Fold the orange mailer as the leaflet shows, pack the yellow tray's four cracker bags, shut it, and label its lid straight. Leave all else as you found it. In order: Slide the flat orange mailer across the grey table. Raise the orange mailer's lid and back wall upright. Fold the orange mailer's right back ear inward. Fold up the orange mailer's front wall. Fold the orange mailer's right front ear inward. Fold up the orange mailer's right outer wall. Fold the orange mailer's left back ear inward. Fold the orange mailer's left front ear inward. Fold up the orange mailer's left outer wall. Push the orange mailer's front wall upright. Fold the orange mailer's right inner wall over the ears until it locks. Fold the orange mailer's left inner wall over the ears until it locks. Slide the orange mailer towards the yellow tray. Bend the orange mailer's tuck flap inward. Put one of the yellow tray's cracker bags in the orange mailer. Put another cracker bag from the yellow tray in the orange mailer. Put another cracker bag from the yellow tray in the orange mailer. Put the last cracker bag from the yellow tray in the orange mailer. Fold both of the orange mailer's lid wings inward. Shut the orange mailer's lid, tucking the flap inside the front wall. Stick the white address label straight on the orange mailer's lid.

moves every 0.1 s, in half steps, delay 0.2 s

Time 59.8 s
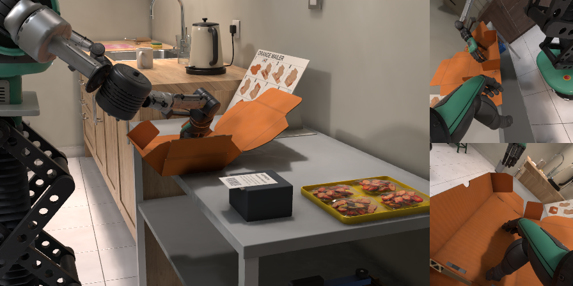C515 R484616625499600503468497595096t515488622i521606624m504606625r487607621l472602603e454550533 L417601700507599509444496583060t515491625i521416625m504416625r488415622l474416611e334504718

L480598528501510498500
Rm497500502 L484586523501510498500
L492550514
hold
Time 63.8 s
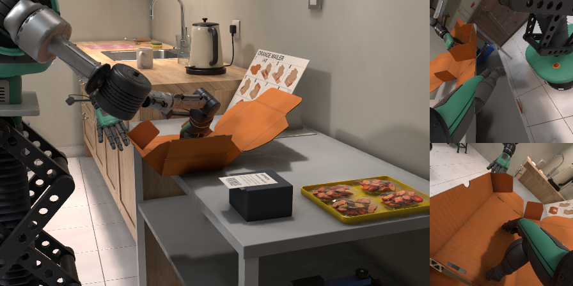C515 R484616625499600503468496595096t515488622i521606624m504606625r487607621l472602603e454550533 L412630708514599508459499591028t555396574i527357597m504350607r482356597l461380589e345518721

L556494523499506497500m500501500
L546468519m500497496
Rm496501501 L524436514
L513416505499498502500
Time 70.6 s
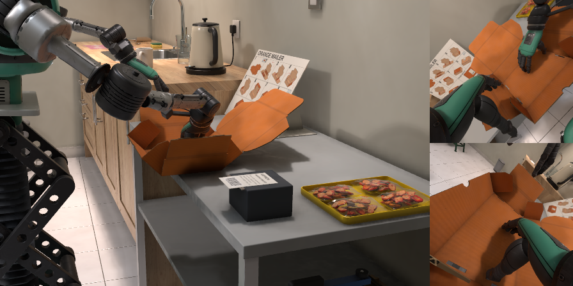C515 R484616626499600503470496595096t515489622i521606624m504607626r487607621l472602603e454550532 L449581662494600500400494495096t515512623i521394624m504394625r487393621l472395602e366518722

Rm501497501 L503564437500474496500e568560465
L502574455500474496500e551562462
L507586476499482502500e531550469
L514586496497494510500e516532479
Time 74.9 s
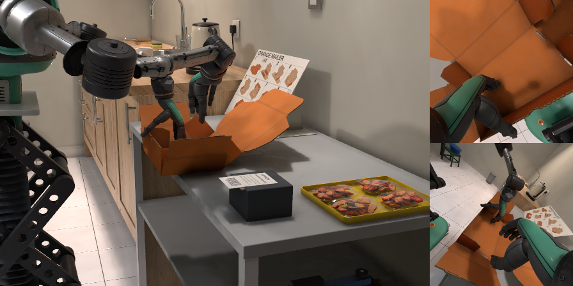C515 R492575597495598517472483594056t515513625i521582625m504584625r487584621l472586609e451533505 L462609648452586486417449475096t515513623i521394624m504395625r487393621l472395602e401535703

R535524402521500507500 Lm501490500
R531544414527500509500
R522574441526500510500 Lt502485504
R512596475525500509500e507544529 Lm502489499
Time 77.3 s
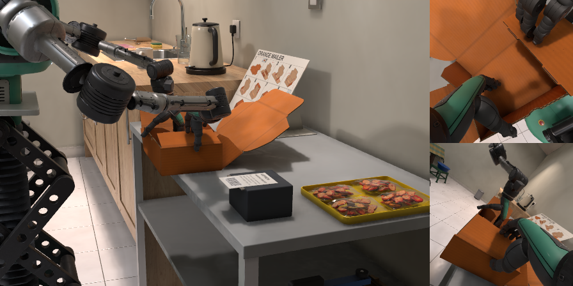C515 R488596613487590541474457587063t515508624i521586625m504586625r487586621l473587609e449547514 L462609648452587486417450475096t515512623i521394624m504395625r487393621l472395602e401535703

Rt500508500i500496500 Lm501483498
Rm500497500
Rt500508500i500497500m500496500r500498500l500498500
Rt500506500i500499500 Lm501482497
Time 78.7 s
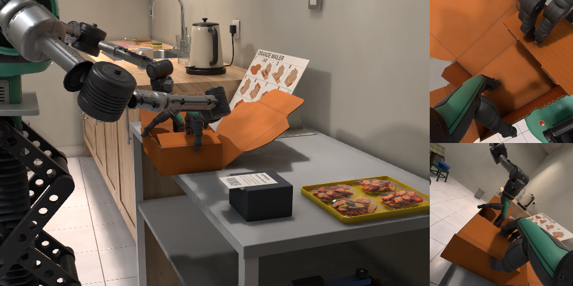C515 R488596613487591541474457587061t515509625i521583625m504585625r487579622l473581609e449546514 L462609648452587486417450475096t515512622i521394624m504395626r487393621l472395602e401535703

L502402517497514501500t500502500m500498499
L505398532499526493500t499504500m499512503
L511412550501532489500m499515504
L519432564502534488500m499512502
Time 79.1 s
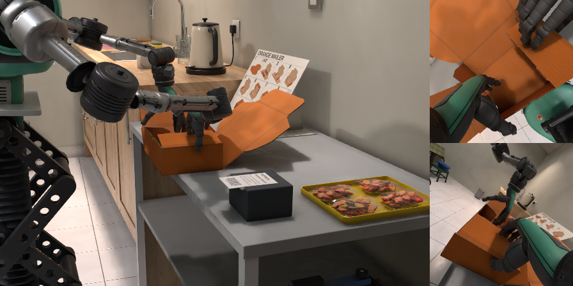C515 R488596614487590541474457587061t515509625i521583625m504586625r487579622l473581609e449546514 L462596649450585487417448479096t516509623i521394624m505376621r487393621l472395602e400530706

L524464562501534489500
L527488554499534493500m500503500
L531500550498536492500
L536504550498536492500
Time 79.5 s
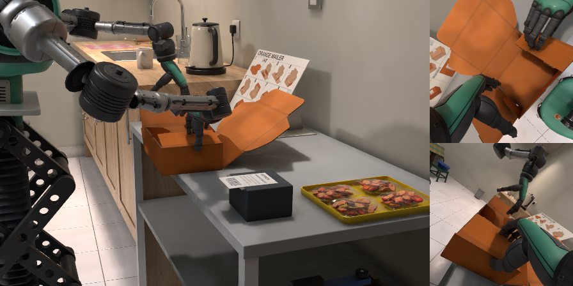C515 R488596613487590541474457587061t515509625i521583625m504586625r487579622l473581609e449546514 L466582662456590500410456500096t515512623i521394624m504392625r487393621l472395602e395523712

L539508552499536493500e505494498
L546512553499536493500
L551518556498536492500
L547526554499532493500
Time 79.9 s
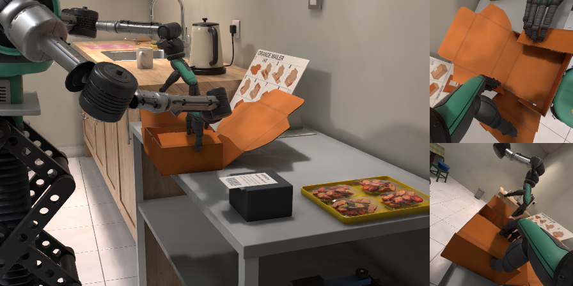C515 R488596613487590541474457587061t515509625i521583625m504586625r487579622l473581609e449546514 L473583673462592510411461525096t515512623i521394624m504393625r487393621l472395602e394522712

L528536532500520496500
L508544509
L500540500
L496528500
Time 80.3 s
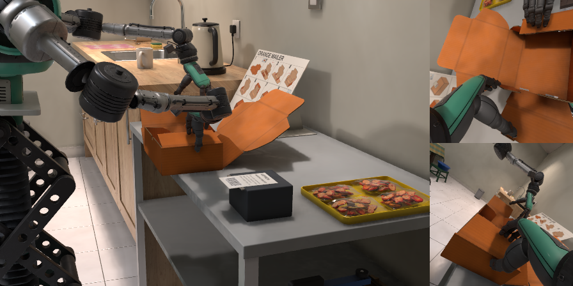C515 R488596613487590541474457587061t515509625i521583625m504586625r487579622l473581609e449546514 L483588683469594516417465544096t515512623i521394624m504393625r487393621l472395602e398524710

L485514494
L476500489
L471494486m501501501
L469494485
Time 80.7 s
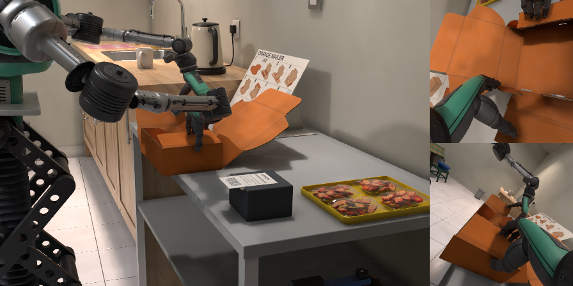C515 R488596613487590541474457587061t515509625i521583625m504586625r487579622l473581609e449546514 L482594683470594516417466545096t515512623i521394624m503393625r487393621l472395602e398527709

L468496487
L470498488
L473498487e482492511
L471500486e482492511
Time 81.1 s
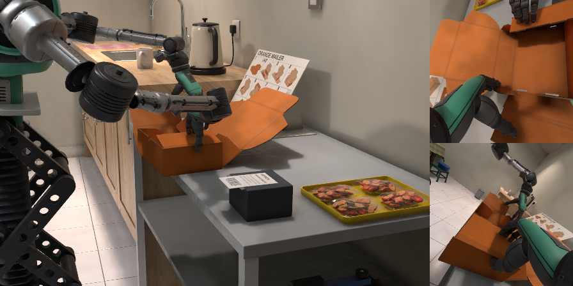C515 R488596613487590541474457587061t515509625i521583625m504586625r487579622l473581609e449546514 L475593680470594516417466544096t515512623i521394624m504394626r487393621l472395602e393526712

L470504488
L471510490
L471518490r501501500
L474522492
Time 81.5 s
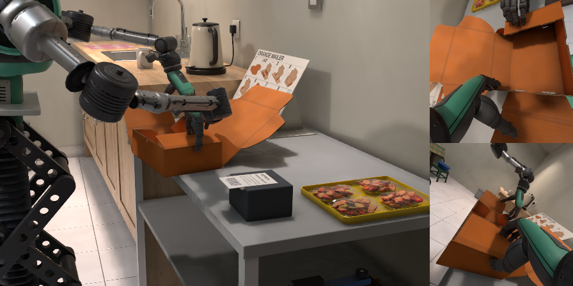C515 R488596613487590541474457587061t515509625i521583625m504585625r487579622l473581609e449546514 L469593678470594516417466544096t515512623i521394624m504394626r487393621l472395602e388525715

L486514497
hold
Lr500499500
hold
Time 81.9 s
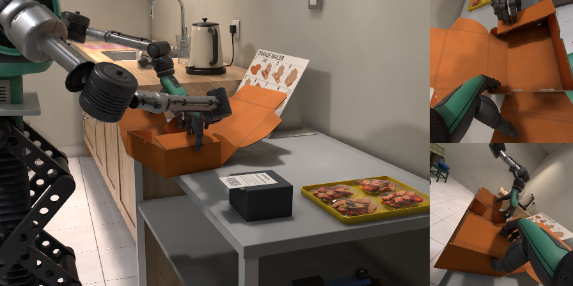C515 R488596613487590541474457587061t515509625i521584625m504585625r487579622l473581609e449546514 L464597676470594516417466544096t515512623i521394624m504394626r488394621l472395602e385526716

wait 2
L498500499
L497498498
hold
L500500500
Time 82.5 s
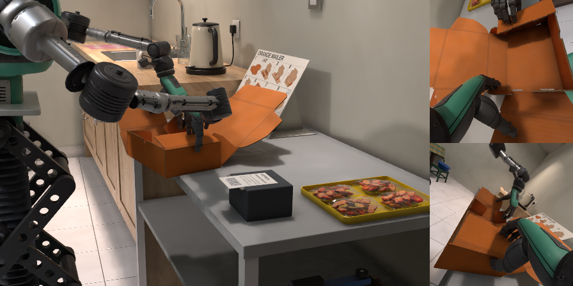C515 R488596613487590541474457587061t515509625i521584625m504585625r487579622l473581609e449546514 L464597676469594516417465545096t515512623i521394624m504394626r488393621l472395602e385526716

hold
Lt500497501i500501501r500501500
L503500499498504499500t500491501i500505501m500505499r500506500l500503502
L506500497494506499500i500505501
L507500495490508497500i500508501r500506500l500503502
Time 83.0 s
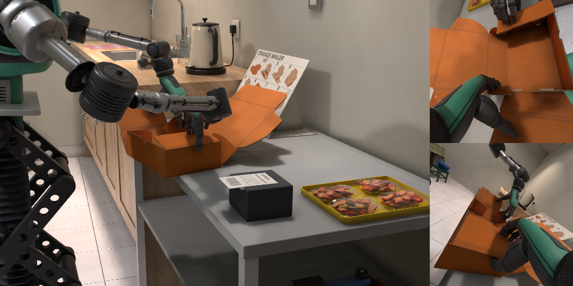C515 R488596613487590541474457587061t515509625i521584625m504585625r487579622l473581609e449546514 L464596676470594516418465545096t515511623i521395624m504394626r488394621l472396602e385526716

L509498496490510497500t500495500m500506500r500506500l500504502
L508498498490510497500t500494500i500505500m500506500r500506500
L507500495490510497500t500494500i500504499m500506500r500506500l500503501
L506502497490508497500t500494500i500504500m500506500r500506500
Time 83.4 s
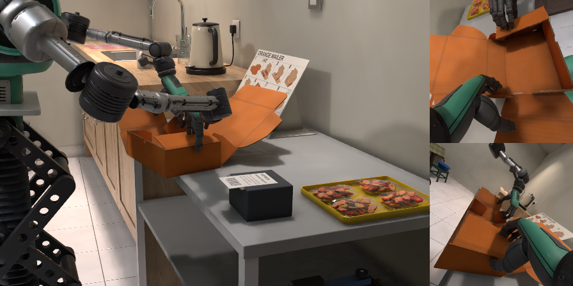C515 R488596613487590541474457587061t515509625i521584625m504585625r487579622l473581609e449546514 L466596675472595512420470553084t515501624i521404626m504402625r488402621l472401605e385527716

L508502498490508497500t500493500i500505500m500506500r500506500l500499500
L507502499492510498500t500494500i500506500m500506500r500506500l500503502
L507502499492510498500t500495500m500505500r500506500l500509504
L505502498490510497500t500495500i500505500m499505500r500506500l500502501
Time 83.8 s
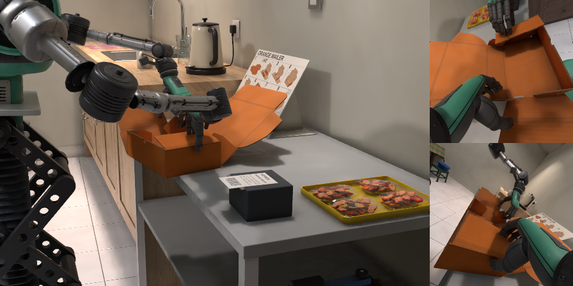C515 R488596613487590541474457587061t515509625i521584625m504585625r487579622l473581609e449546514 L468597674475597507424476560069t515493624i521410625m505409625r488410621l472401605e385528715

L505502498490510497500t500496500i500506500m499505500r500505500l500503501
L506502501490508497500t500496500i500506500m500505500r500505500l501505501
L505500503490508497500t500496500i500505500m500505500r500505500l501504501
L504502505490510497500i500505500m500505500r500505500l500506501
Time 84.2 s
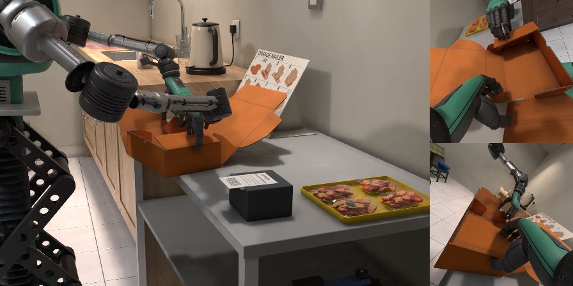C515 R488596613487590541474457587061t515509625i521584625m504585625r487579622l473581609e449546514 L469597673477597502428482567057t515488624i521417625m504415625r488417621l472407608e386529715

L503504502490510497500t500497500i500505500m500505500r500505500l500506500
L503504502492510498500t500497500i500505500m500505500r500505500
L505502503492510498500t500497500i500504500m500504500r500505500l500504500
L505504503490508497500t500497500i500504500m500504500r500505500l500505500
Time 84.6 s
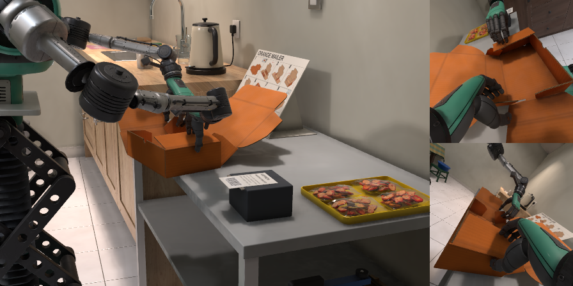C515 R488596613487590541474457587061t515509625i521584625m504585625r487579622l473581609e449546514 L470598674480598496433489573047t515484624i521423625m504422625r488423621l473416609e386531714

L502506504490508497500t500497500i500504500m500504500r500505500l500505500
L502506504490510497500t500496500i500504500m500504500r500504500l500505500
L504504505490510497500t500496500i500504500m500504500r500504500l500505500
L504504505492510498500t500496500i500504500m500504500r500504500l500505500
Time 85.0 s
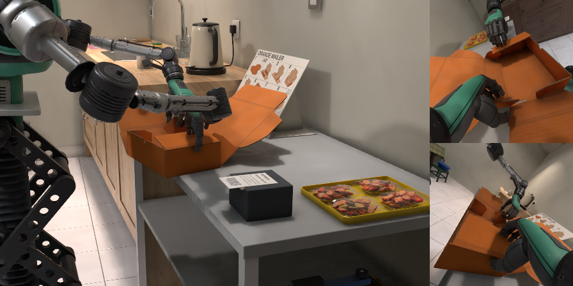C515 R488596613487590541474457587061t515509625i521584625m504585625r487579622l473581609e449546514 L471599674481598491438495578038t515481624i521428625m504427625r488429621l473422609e387533713

L503506502492510498500t500496500i500504500m500504500r500504500l500505500
L503504502494506499500t500496500i500504500m500504500r500504500l500505500
Lt500496500i501504500m500504500r500504500l500505500
Lt500496500i501504500m500504500r500504500l500505500
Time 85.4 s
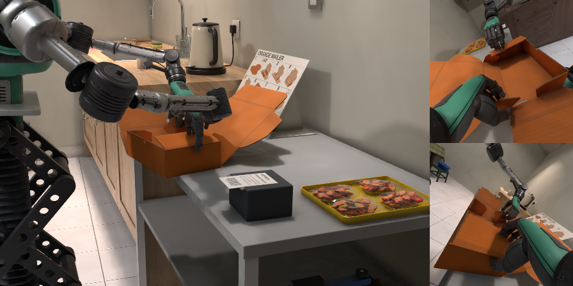C515 R488596613487590541474457587061t515509625i521584625m504585625r487579622l473581609e449546514 L472600675482597486444502582028t515476624i520433625m504432625r488434621l472428609e388535711

Lt500496500i500504500m500504500r500504500l500505500
L500500500t500496500i500504500m500504500r500504500l500505500
Lt500496500i500504500m500504500r500504500l500505500
Lt500496500i500505500m500504500r500504500l500505500
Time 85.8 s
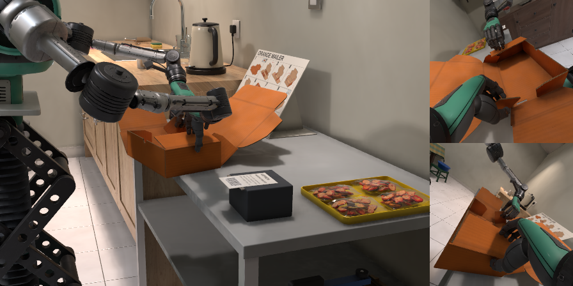C515 R488596613487590541474457587061t515509625i521584625m504585625r487579622l473581609e449546514 L472600675482597485444502583019t515471624i521438625m504437625r488439621l472435609e389535711

Lt500496500i500505500m500504500r500504500l500505500
Lt499495500i500505500m500504500r500505500l500505500
Lt499495500i500505500m500504500r500505500l500505500
Lt499500500i500505500m500504500r499500500l500505500
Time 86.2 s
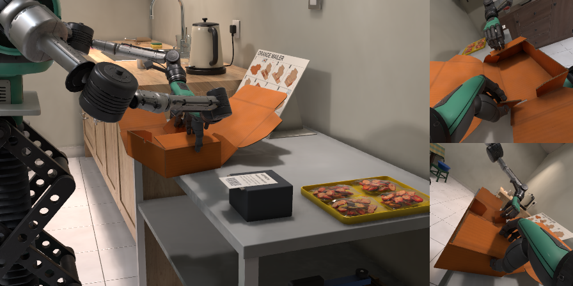C515 R488596613487590541474457587061t515509625i521584625m504585625r487579622l473581609e449546514 L472600675482597485444502583009t516467624i521444625m504442625r488444622l472441609e389535711

Lt500501500m500505500r500499499
Lm500505500
Lt501490497i499504498m500500499r501502499l501504500
L508500502500504500500t502478492i499509496m500502498
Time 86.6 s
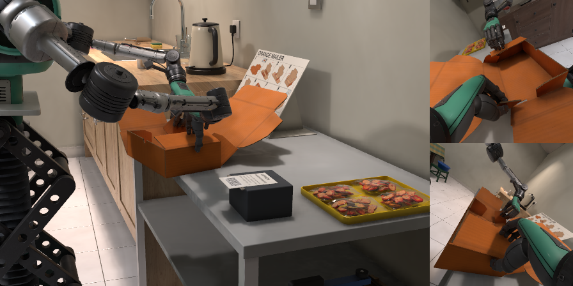C515 R488596613487590541474457587061t515509625i521584625m504585625r487579622l473581609e449546514 L472600675482597486444502583004t515467625i521449626m504447625r487444622l472446609e389535711

L522500506500510500500t504469486i499513493m501505496r500503499e533496487
L533500507500514500500t504471487i499515493m501508496r500504498l500501500
Ri500501500r500506500l500506500 L535500506500516500500t503473488
Rt500499500l500504501 L534498505500516500500
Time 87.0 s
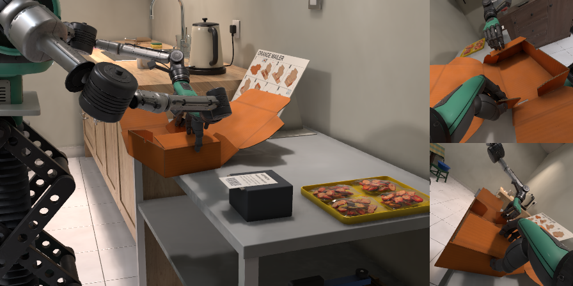C515 R488596614487590541474457587061t515509625i521584625m504586625r487579622l473581609e449546514 L475600676481597486448502585000t516461623i524450625m504447625r488444621l473450609e392535709

L534500505500514500500i500518491
Rl500502500 L534500505501514498500
L534500505501514498500
L524500502500512500500
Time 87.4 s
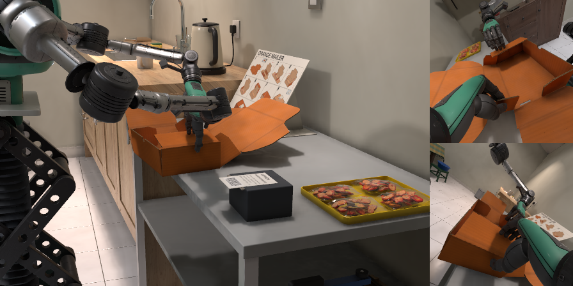C515 R488596613487590541474457587062t515509625i521584625m504586626r487585622l473586610e449546514 L482600677480597488458503591000t514461623i519449625m505447624r488446620l472450609e403535702

hold
Rm501498500 L502500501
hold
Rm501498499
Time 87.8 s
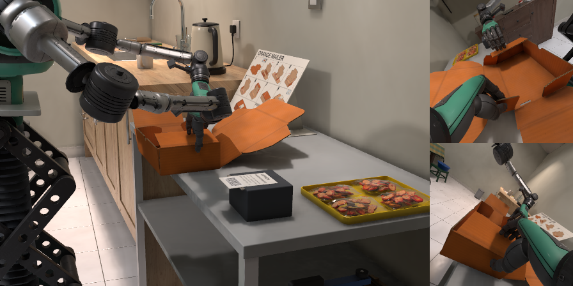C515 R488596613487590541474457587062t515508625i521584625m504586626r487585621l473588609e449546514 L486600677479597489464503593000t515461623i520449625m505448624r488446620l472450609e412534694

hold
R500500500505498503500 L500502500
R499496497515496506500 L500506500
R499496497523496508500 L496506500503500495500
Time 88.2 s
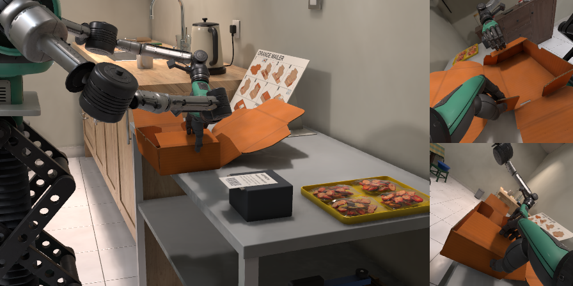C515 R488596614486590542474456586061t515508625i521584625m504585624r487585621l473588609e449547514 L486600677479597489464503593000t515461623i520449625m505448624r488446620l472450609e412534694

R499496497523496508500m500500501 L490506497507500488500
R498496499523496508500 L486506497507500483500
R498496499523496508500 L483506497506500481500
R498498499516496504500 L481506496506500481500
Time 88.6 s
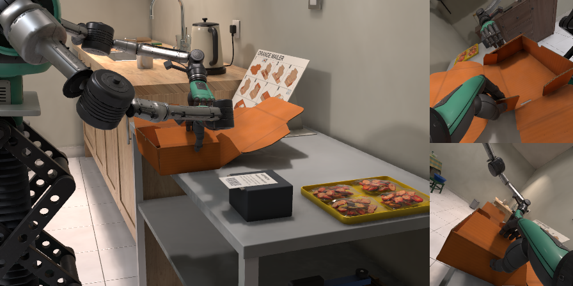C515 R488595613480582554475442578061t515508625i521584625m504584625r487585621l473588609e447550515 L486600677485599492464502593000t515461623i520449625m505448624r488446620l472450609e408534697

R500498500506498501500 L482506495507500483500
Rm499501501 L484508496507500483500
R502502501 L484508496505500482500e457496526
Rm499501500 L482508495505500482500
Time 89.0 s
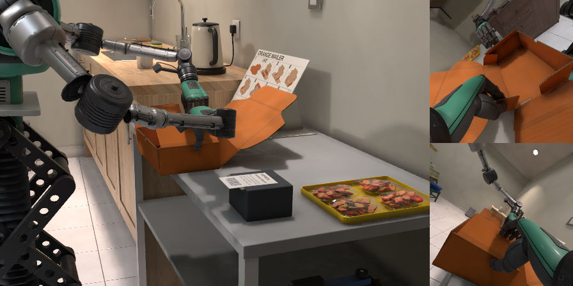C515 R487594613477575562475434571061t515508625i521584625m504584625r487585621l473588609e446553517 L483600676498600497465502594000t515461623i520449625m505448624r488446620l472450609e398535705

Rm500501500 L484508496506500481500i499519491r500501500
L484510496506500481500
L486510497507500483500
L484510496507500483500
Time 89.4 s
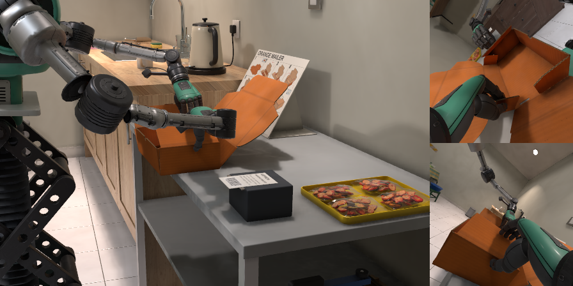C515 R488594613477575562475434571062t515508625i521584625m504585625r487585621l473588609e446553518 L480601675513599501465503594000t515461624i521449625m505448624r487446620l472450609e390535711

Rm500501500 L484510496507500483500i497517491m500506497
L486512497505500482500
L486512497506500481500
L482514495508500482500
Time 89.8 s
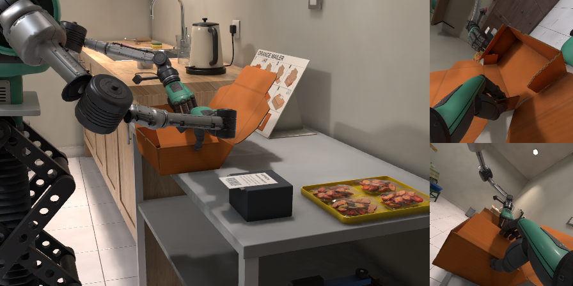C515 R488594613477575562475434571062t515508625i521584625m504585626r487585621l473588609e446553518 L478601674525597506465503594000t515461624i522449625m505448624r487446620l472450609e382534714

L480516495507500483500
L478518494507500483500
L479518493507500483500
R500502504490500497500 L479520493507502483500
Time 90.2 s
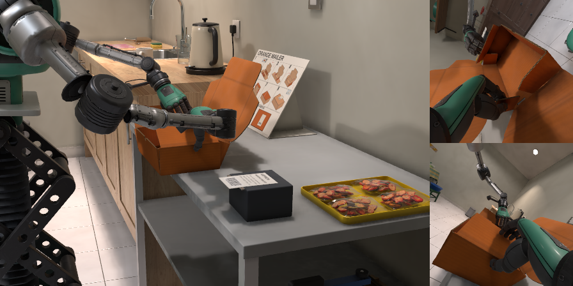C515 R488594613477575562475434571062t515508625i521584625m504585625r487585621l473588609e446553518 L474603673538592511465503594000t515461624i522449625m505448624r487446621l472450609e375534716

R497504510477500492500 L479520493505502482500t502475488i497518491r501502500
R495506513467500488500 L480522495505500482500
R495506513466500487500e524468495 L480522495506500485500
R497504510477500492500e519474499 L486518497503500490500
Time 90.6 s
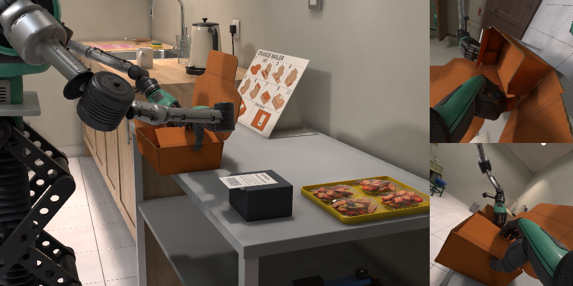C515 R487595614480582553473443578062t515508625i521584625m504585625r487585621l473588609e447552517 L471606671551585515466503594000t515461624i522449625m505448624r488447621l472450609e369534717

R500502504490500497500t500501500m501500500
hold
hold
R497514501489498496500t500499500i500502500m500501500r500502500l500501500
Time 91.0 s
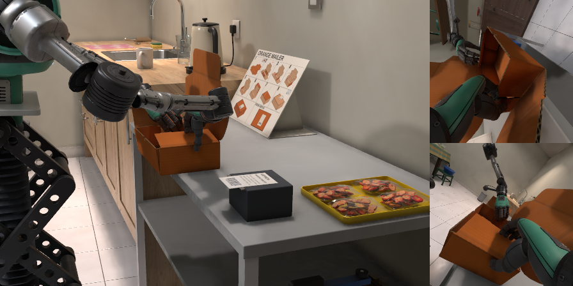C515 R487596615484590541470456585062t515508625i521584625m504585625r487585621l473588609e450547516 L469608671556581517467504594000t515461623i523449625m505448624r488447621l472450609e366534717

R495528502476496493500 Lt503474489i496519491m500504498r500502499
R499528506470496492500m499500500
R502524508470498492500t500503500i500497500m500497500r500497500l500497500
R503518506476498493500t500504500i500495500m500495500r500495500l500495500
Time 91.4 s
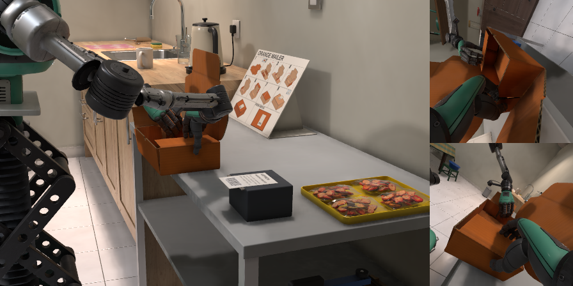C515 R486600615486594530468467589064t515508625i521586625m504587625r487587622l472589609e452546517 L469608671556581517467504594000t515461624i522450625m504448624r488447621l472450609e366534717

R503516502484496496500t500504500i500495500r500495500
R504514500488496498500t500502500i500499500m500500501r500495500l500496500
R504514500489498499500t500506500i500498500m500499500
R505514498489498499500i500498500 Li497519489
